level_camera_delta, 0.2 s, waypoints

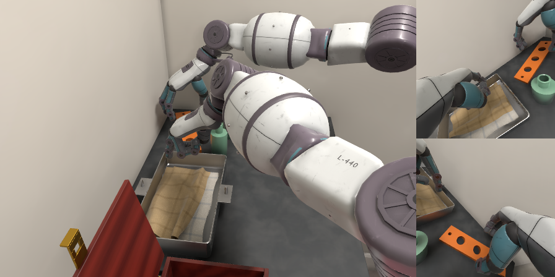R -86 543 942, -1 100 0, -98 -1 -18, 73, tips 21 11 153, 30 105 155, 6 105 154. L -48 533 681, 6 100 0, 97 -6 -22, 0, tips 44 -96 117, 40 -136 150, 8 -50 81. Base. Camera 622, -2 57 82, 100 3 0

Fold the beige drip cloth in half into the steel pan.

R500500499500500500499t500500500i500500500m500500500 L512471469500500499500t501500500i500500500m500500500 B500500500
